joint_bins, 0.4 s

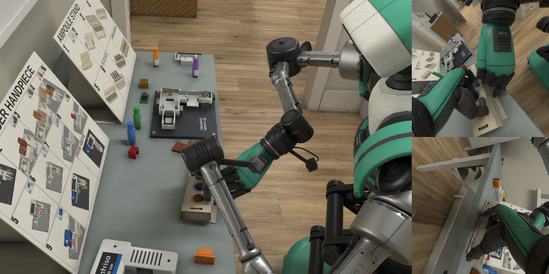R joints 94 23 -94 129 25 -76 12, 440 85 20, 67 -17 -73, 12 99 -12, 70, tips 15 -13 123, 15 102 125, 6 44 74, -10 40 66, -22 39 60. L joints 53 49 -27 120 85 -85 -32, 473 132 42, 0 0 -100, -16 99 0, 17, tips 17 -24 107, 17 -70 108, 6 -44 74, -10 -40 66, -22 -39 60. Torso joints 90. Base. Camera 346 774 723, 17 -76 -63, -96 -27 6

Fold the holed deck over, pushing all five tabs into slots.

128 128 128 128 128 128 128 147 128 128 128 128 128 128 128 128 128 128 128 128 128 128 128 128 128 128 127 128 128 127 45 128 128 128 128 129 127 128 128 128 128 128 128 128 128 128 128 128 128 128
